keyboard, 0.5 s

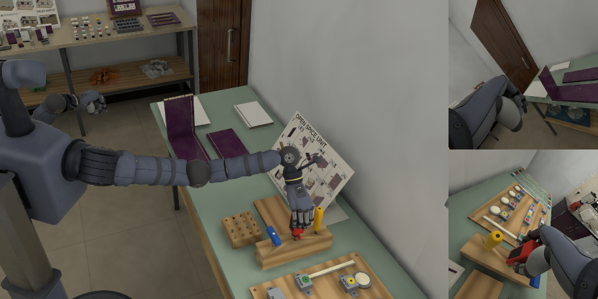R 270 1047 931, 0 100 0, 35 0 -94, 39, tips 15 18 125, 21 71 126, 4 72 126, -12 71 122, -27 75 109. L -473 903 1371, 35 88 34, -42 47 -78, 0, tips 21 -44 80, 17 -48 124, 6 -43 74, -10 -40 66, -22 -39 60. Base. Camera 2086, 0 63 78, 100 -1 0

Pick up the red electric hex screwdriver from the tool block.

R> r14 x20 thumb 6 47 -24 index -1 -27 -11 middle 1 -16 -6 ring 0 -4 -2 little 0 -5 0
